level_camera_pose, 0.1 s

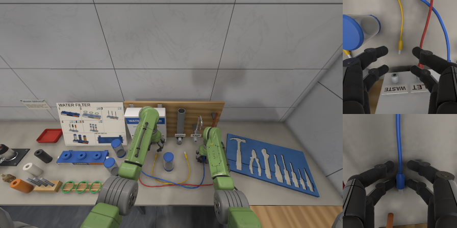R 206 817 419, 0 100 0, -99 0 14, 19, tips 18 -16 146, 18 19 146, -18 19 146, -18 -16 146. L -98 686 427, 0 100 0, -99 0 14, 39, tips 19 27 146, 18 -27 147, -18 -28 146, -18 28 147. Base. Camera 831, 0 70 71, 100 0 0
R551704355500600500401500514019t500500500i500500500m500500500r500500500 L475672357500600500401500514039t500500500i500500500m500500500r500500500 B500500500

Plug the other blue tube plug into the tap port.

R551705355500600500401500514012t500505500i500496500m500496500r500504500 L475672357500600500401500514038
